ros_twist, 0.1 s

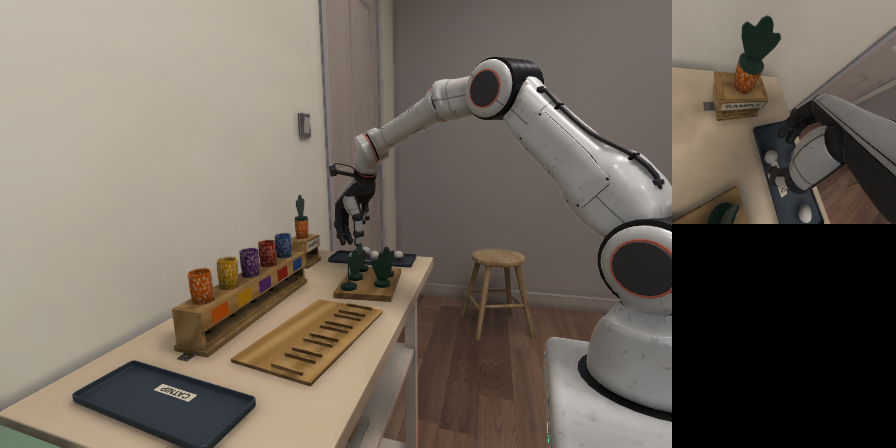R 696 -416 832, -9 8 -99, 75 -65 -12, 58, tips 21 27 176, 34 106 178, 9 106 178, -14 57 93, -30 56 85. Base. Camera 227 621 1103, 44 -88 -19, -90 -44 -4

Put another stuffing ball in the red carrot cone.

twist: {linear: {x: -0.008, y: 0.005, z: -0.111}, angular: {x: 0.00, y: 0.00, z: 0.00}}
gripper: {position: 0.045}
thumb: {thumb_x: 0.000, thumb_y: 0.060, thumb_z: 0.000}
index: {index_x: 0.000, index_y: -0.060, index_z: 0.000}
middle: {middle_x: 0.000, middle_y: -0.060, middle_z: 0.000}
ring: {ring_x: 0.000, ring_y: 0.000, ring_z: 0.000}
little: {little_x: 0.000, little_y: 0.000, little_z: 0.000}
cmd_vel: {linear: {x: 0.000, y: 0.000}, angular: {z: 0.00}}
